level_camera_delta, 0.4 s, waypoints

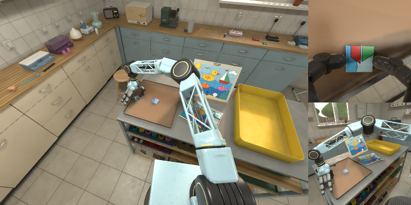R -147 828 719, 8 97 -25, -80 -8 -59, 43, tips 0 -34 158, 30 125 157, 0 32 160, -30 124 157. Base. Camera 844, 0 78 63, 100 0 0

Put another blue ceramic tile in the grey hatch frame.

R500500500500500500483t500503500i500494505m500497500r500497503 B500500500
